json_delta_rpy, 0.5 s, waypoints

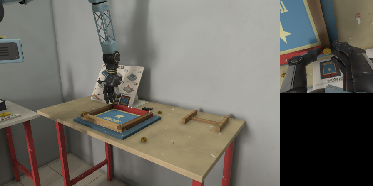R 646 231 66, 0 3 -100, -7 100 3, 34, tips 0 -29 176, 30 27 178, 0 28 179, -30 27 178. Camera 168 -948 433, 48 84 -25, 86 -50 -2

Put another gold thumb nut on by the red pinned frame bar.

{"arm": {"position": {"x": -0.5, "y": 0.2, "z": 88.8}, "grip": 0.22, "thumb": {"thumb_x": 0.0, "thumb_y": -0.5, "thumb_z": -0.1}, "index": {"index_x": 0.0, "index_y": -0.1, "index_z": 0.1}, "middle": {"middle_x": 0.0, "middle_y": -0.4, "middle_z": -0.1}, "ring": {"ring_x": 0.0, "ring_y": -0.2, "ring_z": -0.1}}}
